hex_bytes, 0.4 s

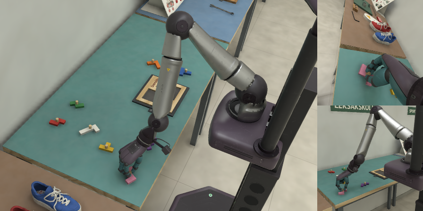R 23 1225 904, 0 100 0, -83 0 -56, 6, tips 15 36 124, 24 56 125, 6 57 125, -10 40 64, -22 39 58. Base. Camera 1256, 7 69 72, 99 -11 0

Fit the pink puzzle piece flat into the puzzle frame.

68E5FE66080880194FF81800800800800800800800800800800800800800800800800800800
